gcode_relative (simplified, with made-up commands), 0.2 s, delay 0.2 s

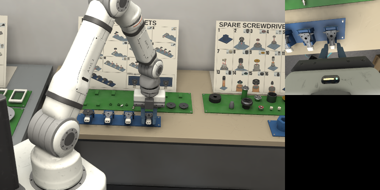R 515 64 34, 1 1 -100, 68 -74 0, 29. Base. Camera -545 -913 1024, 62 59 -52, 70 -71 2

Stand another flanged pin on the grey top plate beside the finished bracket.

G91 G1 X12.3 Y15.6 Z12.7 A0.0 B0.0 C0.0 S16.7
